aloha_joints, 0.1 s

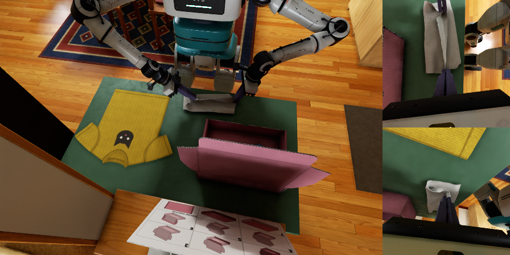R joints 103 27 -141 114 -28 11 98, 334 3 33, -13 66 -74, -98 -19 0, 2. L joints 39 71 -62 134 71 -70 -21, 311 210 28, 5 -28 -96, -98 -19 0, 2. Torso joints 327. Base. Camera 968 180 903, -46 -15 -87, -22 97 -5
[0.686, 1.246, -1.076, 2.335, 1.243, -1.228, -0.363, 0.02, 1.804, 0.477, -2.458, 1.996, -0.486, 0.198, 1.710, 0.02, 0.327, 0.000, 0.000, 0.000]

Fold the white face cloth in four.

[0.681, 1.247, -1.079, 2.337, 1.235, -1.222, -0.360, 0.00, 1.801, 0.476, -2.462, 1.998, -0.488, 0.192, 1.708, 0.00, 0.327, 0.000, 0.000, 0.000]
